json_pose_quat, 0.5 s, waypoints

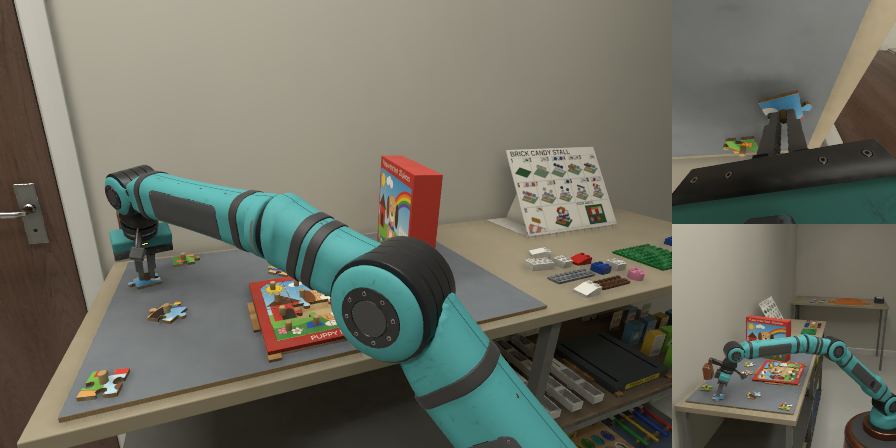R 670 860 34, 29 20 -94, -57 82 0, 10. Camera -70 429 400, 95 0 -31, 0 -100 1
{"arm": {"position": [0.670, 0.860, 0.034], "rotation": [0.172, -0.294, 0.939, 0.054], "gripper": 0.010}}

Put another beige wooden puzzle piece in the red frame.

{"arm": {"position": [0.669, 0.818, 0.076], "rotation": [0.164, -0.417, 0.891, 0.076], "gripper": 0.000}}
